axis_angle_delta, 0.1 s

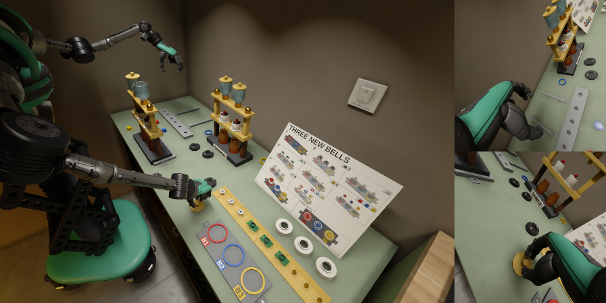R 394 -461 800, 0 -1 -100, 86 50 0, 23, tips 15 27 124, 24 65 126, 6 66 126, -10 41 66, -21 39 60. L 619 179 1083, 0 0 -100, -82 58 0, 68, tips 15 -5 124, 24 -88 126, 6 -88 125, -10 -40 66, -21 -39 59. Base. Camera 173 -912 1443, 48 61 -62, 80 -59 4

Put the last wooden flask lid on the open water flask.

right position: 0.1 0.1 -1.1; rotation: 0.97 -0.25 0.00 0.5; gripper: 1.5; thumb: 0.0 0.4 0.0; index: 0.0 -0.7 0.0; middle: 0.0 -0.6 0.0; ring: 0.0 0.0 0.0; little: 0.0 0.0 -0.1
left position: 0.0 0.0 0.0; gripper: 6.8; thumb: 0.0 0.1 0.0; index: 0.0 0.0 0.0; middle: 0.0 0.0 0.0; ring: 0.0 0.0 0.0; little: 0.0 0.0 0.0
base: 0.0 0.0 0.0
